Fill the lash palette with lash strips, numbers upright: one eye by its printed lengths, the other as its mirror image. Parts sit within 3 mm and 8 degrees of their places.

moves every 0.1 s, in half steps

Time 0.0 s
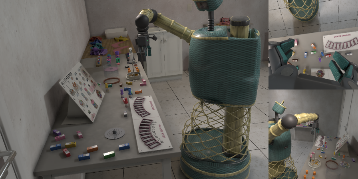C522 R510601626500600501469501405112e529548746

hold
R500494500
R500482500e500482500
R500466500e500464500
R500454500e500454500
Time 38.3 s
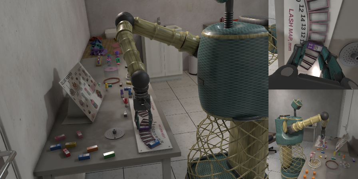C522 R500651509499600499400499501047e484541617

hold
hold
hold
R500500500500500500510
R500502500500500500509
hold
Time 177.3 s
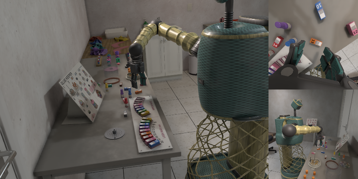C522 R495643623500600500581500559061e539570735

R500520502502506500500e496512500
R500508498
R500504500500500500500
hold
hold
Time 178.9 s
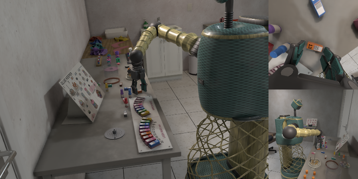C522 R495653624500600500583500555058e538573735

hold
R502500500
hold
hold
hold
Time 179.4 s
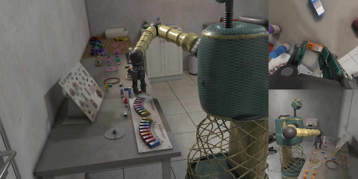C522 R495653624500600500584500555047e538573735

R500490498500498500500
R500478496500494500500
R499456488502482502500
R500438480504468502500
R498440466506448501500
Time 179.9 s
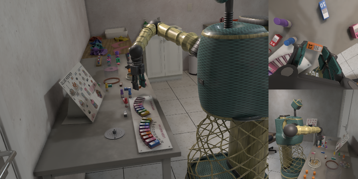C522 R495643621499600502572499570047e536569734

R497454456506430499500
R497474450508420499500e447458451
R497490450508418499500
R497498450508418497500
R496498448508418497500
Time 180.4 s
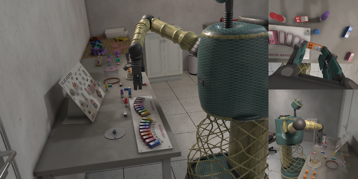C522 R494638607498600509503491600047e522557720

R498500448508416495500
R499500450508416495500e452482443
R497500450509418493500e450488443
R497500450509416493500e453484439
R496500448509416491500e457480436
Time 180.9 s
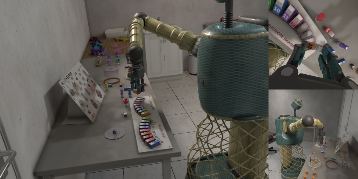C522 R494638593495599515430486570047e508550703

R497500450511418491500e459484436
R497500450511420489500e459490436
R497506452509426489500
R498524462507440491500
R499540474505456493500
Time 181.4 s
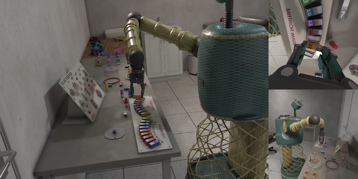C522 R493642581493598521401491510047e498548686

R499536486504474496500
R499522494502490498500
R502512498
R502506500
hold
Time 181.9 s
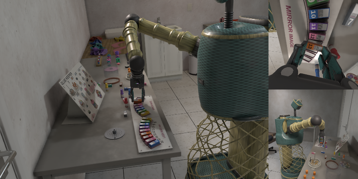C522 R493647580493597521400492502047e494550681

hold
hold
R500502498
R498506498498500500500
R498510498
R500510498
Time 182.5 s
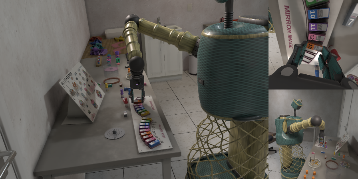C522 R492648579493598520400492503047e494551682

R500508498
R502504498
R504502498
R504500496
R504500496
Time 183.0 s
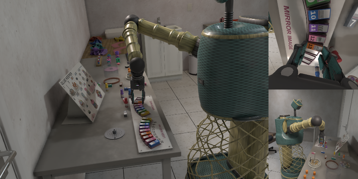C522 R493649579493598521400492502047e493551681

R504500496
R504502496494500501500
R502506498490500497500
R500508500483500494500e513532545
R498510502481500492500
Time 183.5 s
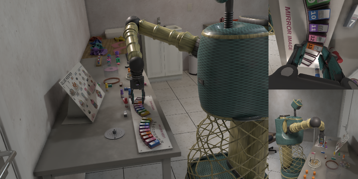C522 R493650580495599513400495503047e495554686

R498508502479500492500
R498506502479500494500
R498506502483500496500
hold
R500502500498500500500
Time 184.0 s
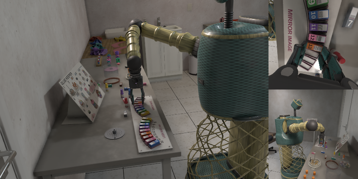C522 R492651580499600499400499503047e500561697

hold
hold
R500500500
hold
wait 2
R500500500500500500510
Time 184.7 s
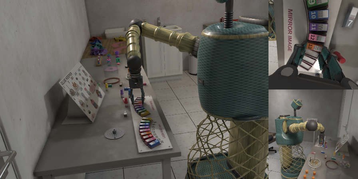C522 R492651581499600499400499503047e500561698

R500502498500500500509
hold
hold
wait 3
R500492500
R498480500500504500505
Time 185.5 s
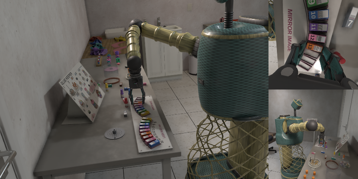C522 R492651580499600499400499503056e500561697

R490456505498516504500
R479436512497532508500
R466436520492552515500
R456450525488570519500e536492538
R451472529484578520500
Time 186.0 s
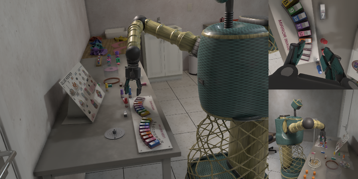C522 R485637585487599495409490541061e508556705

R449490530480580520500
R451500529476578519500
R453504527472576517500
R458520525473562515500e520536532
R470540517479546510500e508540521
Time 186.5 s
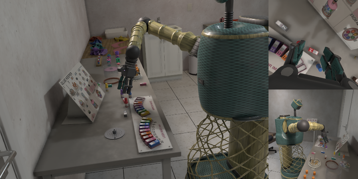C522 R472637593465593489459496591061e516561715

R483540510489528507500e499530510
R494528503494512505500
R500514500
R500506500500500500500
hold
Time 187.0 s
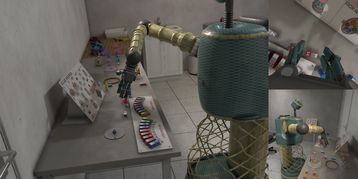C522 R469644594461591488472500596061e515566717

R502502498
hold
hold
hold
R500506500
R500514500500502500500
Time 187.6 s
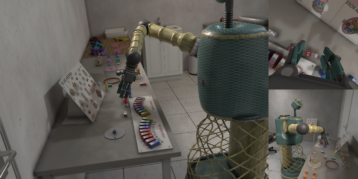C522 R469645594461591488472500596061e515566717

R502528500
R502534500500502500500
R502526500
R502514500
hold
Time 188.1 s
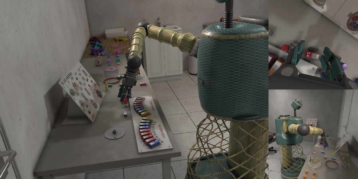C522 R469652594461591489473500596061e514568716

hold
R500500498500500500482
hold
hold
R500500500
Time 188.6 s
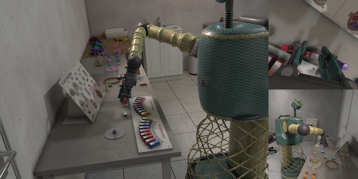C522 R469652594461591489473500596047e513569716

hold
hold
hold
R502490498
R504480498502496500500
R511458493506484497500
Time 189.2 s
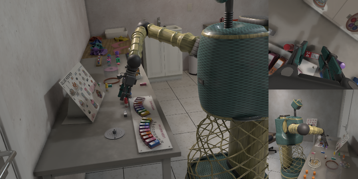C522 R470649594462592489470499596047e514568716

R521440486510472497500
R534442478513454495500
R545458473517436492500e501476492
R553476468517426492500e495482490
R555492468515422490500e488488485
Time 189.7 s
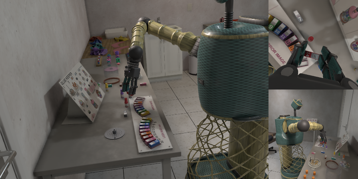C522 R481637587474595485425490566047e515560714

R553502468511424493500e486494483
R551510468507428493500e484502482
R542526475506442495500
R528540483504458496500
R515536490500476498500
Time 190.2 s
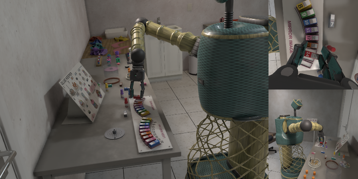C522 R492644581489598481402492517047e510560710

R508524495500490500500
R504512500500498500500
hold
R500502498500500500500
hold
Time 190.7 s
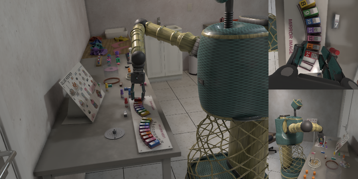C522 R493646581489598481401492514047e509562709

R500500500
hold
hold
hold
R500502500
R498504500500498500500
